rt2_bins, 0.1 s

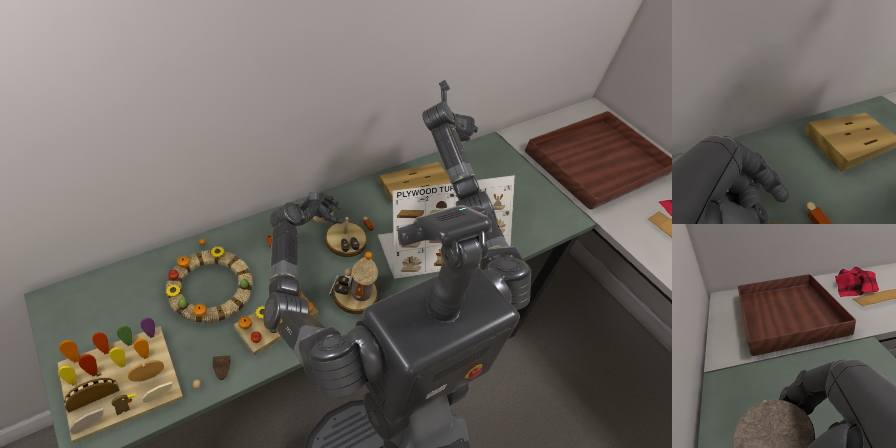R 624 -578 276, 55 -33 -77, -52 -86 0, 54, tips 16 10 124, 24 79 125, 6 79 125, -10 43 56, -22 42 51. L 577 -120 119, -35 -74 -57, -91 42 0, 27, tips 14 -18 124, 15 -76 125, 6 -44 74, -10 -40 66, -22 -39 60. Base. Camera -370 525 1374, 55 -37 -75, -49 -87 7

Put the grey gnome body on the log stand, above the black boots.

0 128 128 128 128 128 128 150 128 128 128 128 128 128 128 128 128 128 128 128 128 128 128 127 126 125 128 128 128 185 128 128 128 128 128 128 128 128 128 128 128 128 128 128 128 128 128 128
